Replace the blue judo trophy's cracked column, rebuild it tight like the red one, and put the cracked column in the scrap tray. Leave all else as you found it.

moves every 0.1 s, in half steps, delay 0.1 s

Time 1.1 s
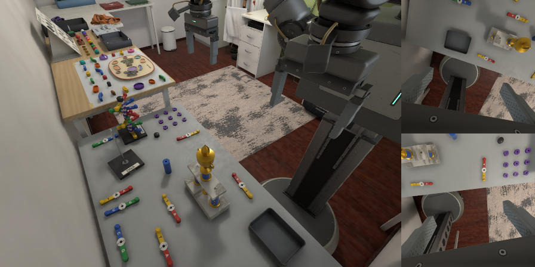C544 R501570420500600500438500578110e529492477 L547559324500600500438500578110e617476318

hold
B500500495
B500500483
B500500465
R500500504 B500500449
R501500507 L498498508 B500500438
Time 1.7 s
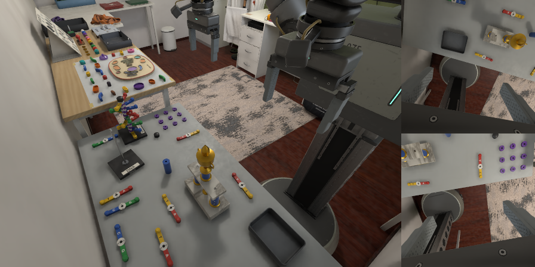C544 R503570429500600500443500582110e533492482 L542559330500600500443500582110e614476319

R501500507 B500500433
B500500431
B500500434
B500500442
B500500456
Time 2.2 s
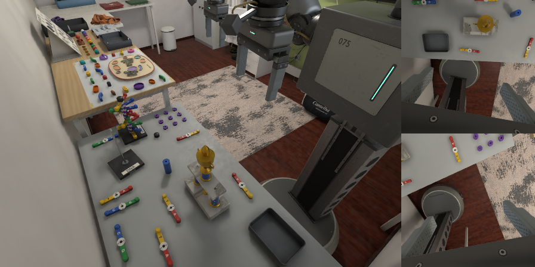C544 R516570462500600500465500594110e558492504 L530559356500600500464500593110e596476328

B500500473
R499500496 L501502496 B500500489
R497500494 L501502492
hold
hold
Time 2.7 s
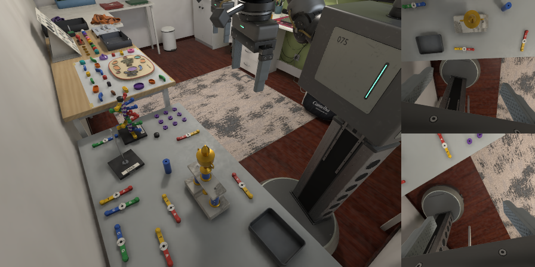C544 R520571469500600500471500596110e568492511 L527559363500600500471500596110e591476331

L500498502
R502500502
hold
hold
hold
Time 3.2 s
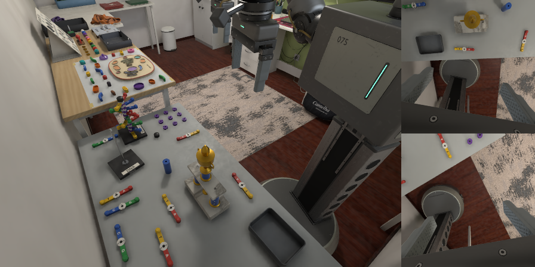C544 R520571469500600500471500596110e568492511 L527559363500600500471500596110e591476331

hold
R500500502
R499500506496500499500
R499500510492502501500
R498500514488502500500e517518526
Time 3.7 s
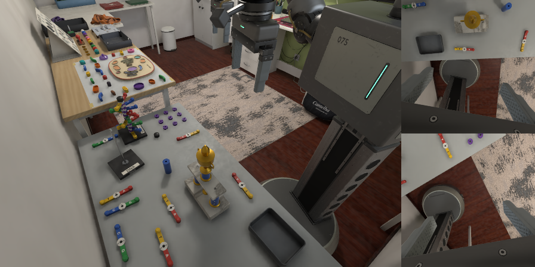C544 R520570470500600498471502596110e568492511 L527559362500600500471500596110e591476331

R497502520486502500500e522522533
R497504524482502500500e523530539
R497506524478502501500e526542548
R495510526471502502500e527552552
R493516525469500502500e527562556
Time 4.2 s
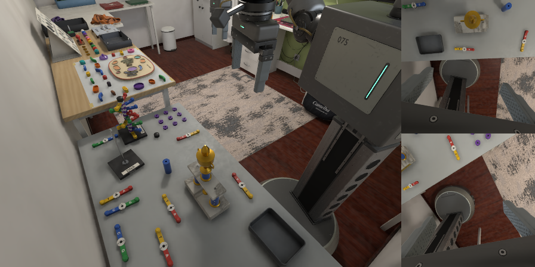C544 R519571475499598482473517595110e573499520 L527559362500600500471500596110e591476331

R491522523466498502500e521572555
R490526517463496503500e517584555
R487532510461494505500e511596552
R482538502457490504500e504604547
R479542489457486506500
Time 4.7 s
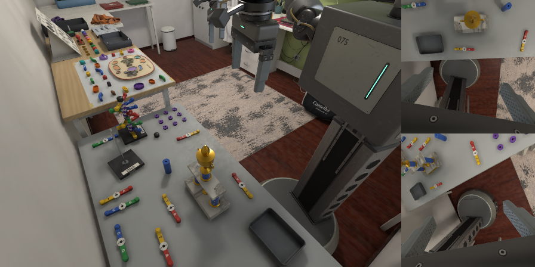C544 R517578479498587451469546583110e578519534 L527559362500600500471500596110e591475331

R473546476457484508500
R469546460454480510500e467618518
R465546443454476512500e451620504
R461542426456472514500
R459538412459470517500e424600476
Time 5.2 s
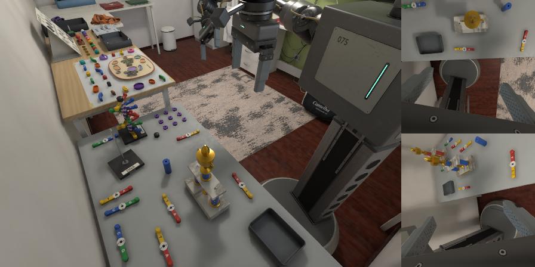C544 R509589470503561421452570552110e572548540 L528559363500600500471500596110e591475331

R459532396461466517500e411588458
R459520384465464520500e401572443
R462512372469462522500e396554430
R469506367475462525500e395534422
R476498364478460527500e395512411
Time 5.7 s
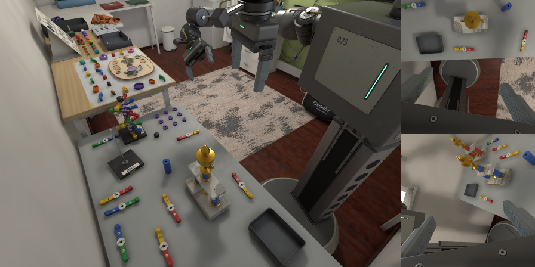C544 R499596442523536409430570510110e549569529 L527559363500600500471500596110e591476331

R480496364484460528500e396492402
R483498371492462529500e405472397
R485504381498466532500e414460400
R486504393504468533500e427446398
R486502407507470535500e440434401
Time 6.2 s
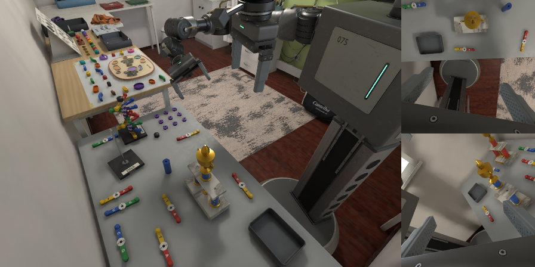C544 R494596410544536418416550477110e523566504 L527559362500600500471500596110e591475331

R486498422509470536500e450424403
R484496435511472536500e462422408
R479494447513476536500e475420414
R475492458515478538500e486418420
R472488468515480536500e493420429
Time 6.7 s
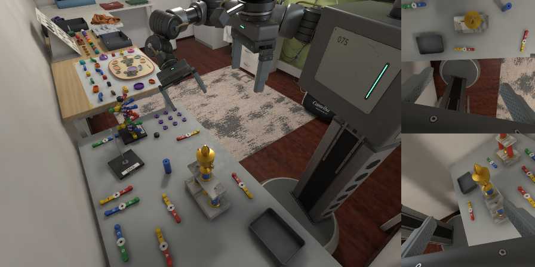C544 R489595392548558434412526459110e512547479 L527559362500600500471500596110e591475331

R471482478516484534500
R470480484514486532500
R471480490514486528500
R474480495513488526500
R478480497509492521500
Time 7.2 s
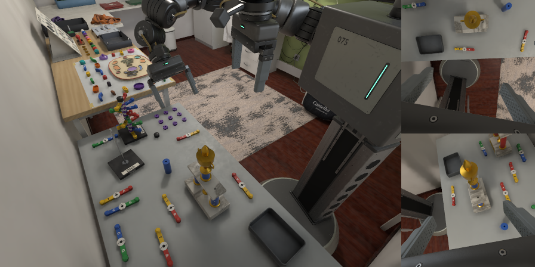C544 R482590387537577449415507448110e512529462 L527559362500600500471500596110e591476331

R482482500508494517500
R486486500507494511500
R492492501503496506500
Re504488499
hold
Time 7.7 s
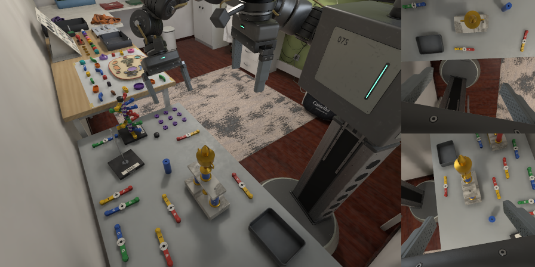C544 R478587387530584454417500445110e514522456 L527559362500600500471500596110e591476331

hold
hold
hold
R503516494498500500500 L493512495500496500496
R508534487494500497493 L483528492500492500487
R513564479489500492500 L468550486500488500500
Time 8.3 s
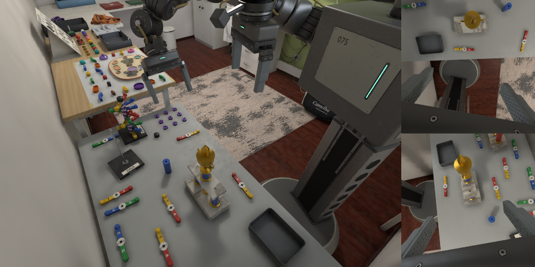C544 R479588387530583454417500445110e514522457 L527560362500600500470500595110e590476331

R518584472483500488487 L456568480500484500489
R520602468482502485500 L447582477500480500500
R521604466479500487495 L445586475500478500490
R523606465479500487500 L445588473500476502500e429564485
R525604465479500487495 L447588473500478502491e432568483
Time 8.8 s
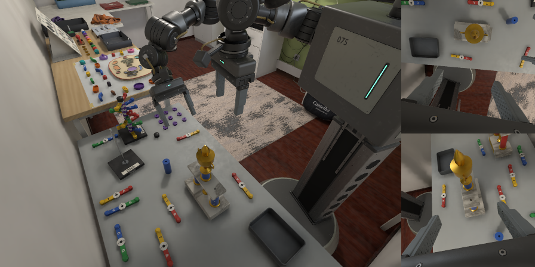C544 R483609380538574444417500445092e508542460 L516577357501600500456500590077e577485330

R525602465481502487500 L449584475500478500500e436570481
R520594468481502489500 L453576478500480500496e444568484
R515572476485500492500 L464558483500484502500
R512550485491500495500 L475540489500490502500
R507522493494500497500 L491516495
